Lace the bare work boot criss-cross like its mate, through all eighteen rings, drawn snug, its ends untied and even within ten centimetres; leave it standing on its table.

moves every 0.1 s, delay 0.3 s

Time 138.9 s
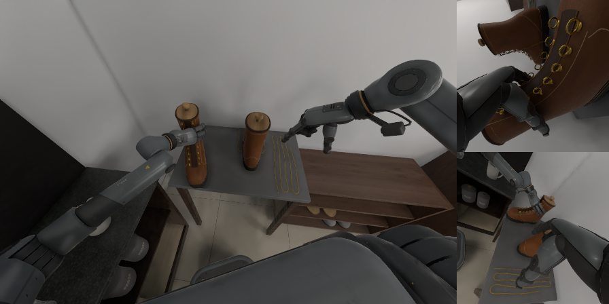C549 R556583326500600500412500547071t517487622i529605623m506544575r487540567e624562249 L457619380491542590401501489096t517512622i529394624m506393625r482392621e396597257

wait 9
L500500499
L500500494500501501500
L500500487500502502500
L501495479
L502488473
L503481469
L504476467
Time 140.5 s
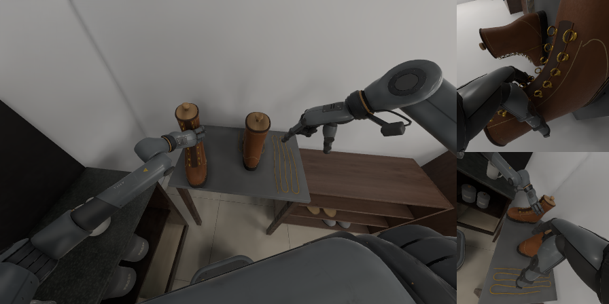C549 R556583326500600500412500547071t517487622i529605623m506544575r487540567e624562248 L457619376491542590400499491096t517513622i529394624m506393625r482393621e394597255

L503471467
L503470470
L502477478
L501485486
hold
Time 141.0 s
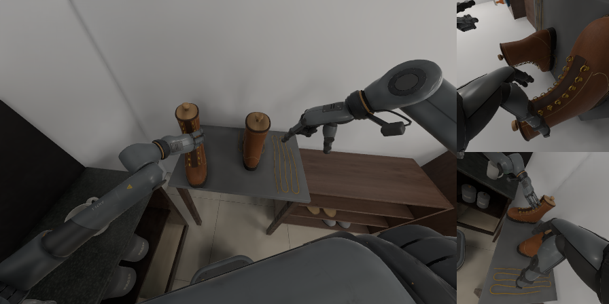C549 R556582326500600500412500547071t517487622i529605623m506544575r487540567e624562249 L459607359492542591400500491096t517513622i529394624m506393625r482393621e389596244

L500498499
hold
hold
hold
Lm500507500r500501500
Lm500530496r502519501
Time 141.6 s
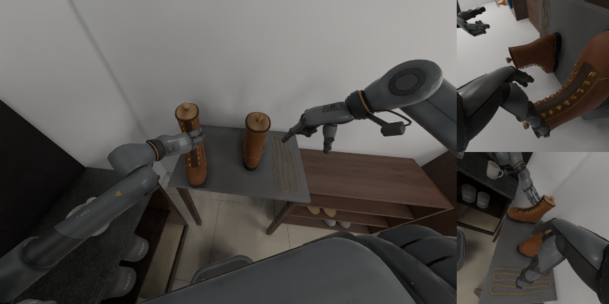C549 R556582326500600500412500547071t517487622i529605623m506544575r487540567e624562249 L459602353492542590400500491096t517513622i529394624m506393625r482393621e386594241

Lm500554476r504551488
Lm500553460r505563459
Lm500533456r503546449
hold
hold
Lm500500496r500500494
